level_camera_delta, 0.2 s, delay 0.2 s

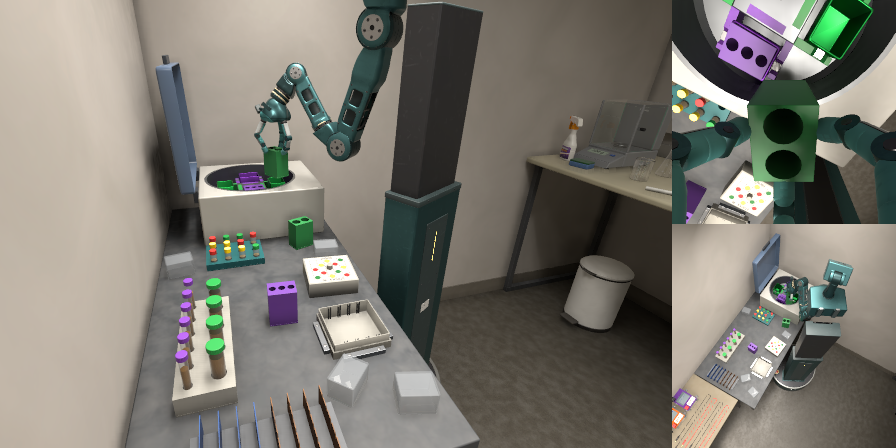R -193 295 1222, -2 100 -1, 95 2 31, 54, tips 0 -36 152, 31 18 152, -30 17 152. Base. Camera 610, 1 42 91, 100 -3 0

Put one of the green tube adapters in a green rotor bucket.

R481508598500549499485t500513497i483490494m514491495 B500500500
